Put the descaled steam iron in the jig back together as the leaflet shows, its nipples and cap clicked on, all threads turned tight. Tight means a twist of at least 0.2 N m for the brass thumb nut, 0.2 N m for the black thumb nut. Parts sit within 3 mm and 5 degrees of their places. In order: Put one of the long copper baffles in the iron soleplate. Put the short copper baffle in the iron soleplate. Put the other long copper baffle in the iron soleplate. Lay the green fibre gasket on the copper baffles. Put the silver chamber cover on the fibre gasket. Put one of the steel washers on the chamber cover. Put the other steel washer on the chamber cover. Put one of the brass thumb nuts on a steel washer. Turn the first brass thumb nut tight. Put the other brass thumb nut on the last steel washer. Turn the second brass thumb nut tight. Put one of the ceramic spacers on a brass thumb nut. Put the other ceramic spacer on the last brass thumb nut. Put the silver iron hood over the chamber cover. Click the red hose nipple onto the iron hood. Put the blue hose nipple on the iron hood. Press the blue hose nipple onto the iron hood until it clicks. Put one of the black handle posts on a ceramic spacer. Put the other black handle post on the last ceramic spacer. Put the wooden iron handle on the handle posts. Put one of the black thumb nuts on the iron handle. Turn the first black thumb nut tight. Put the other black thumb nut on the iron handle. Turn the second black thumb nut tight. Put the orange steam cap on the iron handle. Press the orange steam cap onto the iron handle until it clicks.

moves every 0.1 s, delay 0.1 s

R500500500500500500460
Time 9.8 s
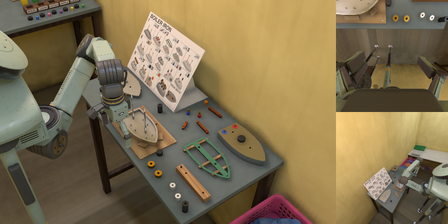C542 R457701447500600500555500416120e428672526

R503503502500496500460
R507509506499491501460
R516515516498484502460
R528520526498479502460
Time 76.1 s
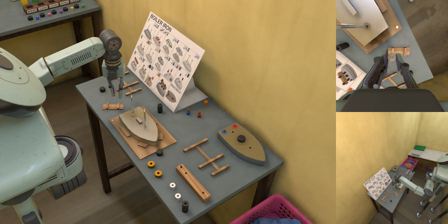C542 R445726534500600501400500503020e370685486

R529465446499509501500
R539474446499509500500e518484504
R544482449499509500500e527492513
R547490458499509500500e533494516
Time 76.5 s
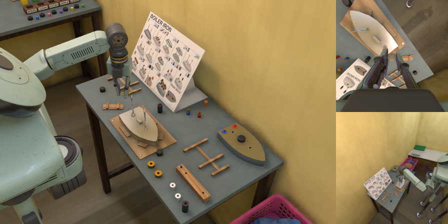C542 R455710513500600501401499515020e374676484

R544495467499508500500e534493514
R534498479499506500500
R523499488499505500500
R512500496
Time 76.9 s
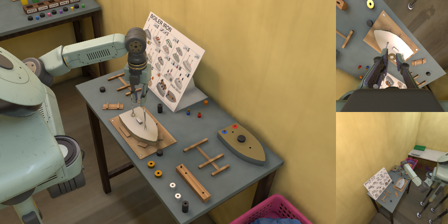C542 R472707498499600501403499526020e387672489

R504501499500501499500
hold
hold
hold
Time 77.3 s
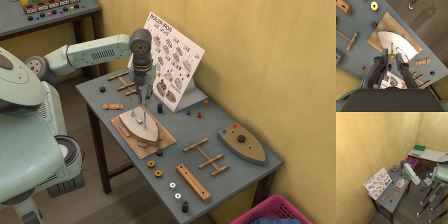C542 R475707497500600501404499528020e389672490

hold
hold
R500509500
R500518500
R500521501
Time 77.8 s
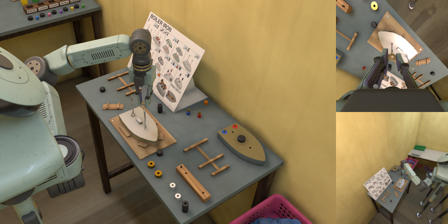C542 R475708497500600501404500528020e389673490

R501518500
R500521500
R500527500
R500536501
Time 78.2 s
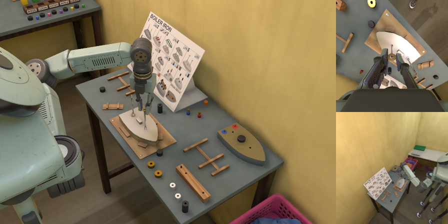C542 R475719497500600501404499528020e387678492

R500541500
R500541500
R500533500
R500523500
